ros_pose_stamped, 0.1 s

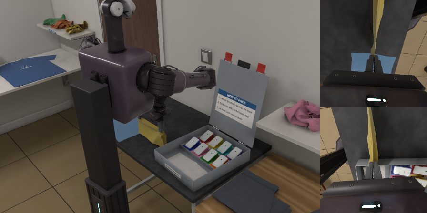R 334 59 144, 0 0 -100, 99 -14 0, 2. L 363 255 144, 1 0 -100, -99 14 -1, 2. Base. Camera -778 -1049 1137, 62 62 -48, 68 -73 -6
right_pose: {position: {x: 0.3344, y: 0.0591, z: 0.1444}, orientation: {x: -0.756, y: -0.655, z: -0.002, w: 0.001}}
right_gripper: {position: 0.0020}
left_pose: {position: {x: 0.3630, y: 0.2547, z: 0.1442}, orientation: {x: -0.654, y: 0.756, z: -0.002, w: 0.002}}
left_gripper: {position: 0.0021}
base: {forward: 0.0000, left: 0.0000, turn_left: 0.000}

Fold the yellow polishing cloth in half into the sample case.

right_pose: {position: {x: 0.3343, y: 0.0586, z: 0.1692}, orientation: {x: -0.755, y: -0.655, z: 0.000, w: 0.000}}
right_gripper: {position: 0.0027}
left_pose: {position: {x: 0.3632, y: 0.2546, z: 0.1693}, orientation: {x: -0.655, y: 0.756, z: 0.000, w: 0.003}}
left_gripper: {position: 0.0030}
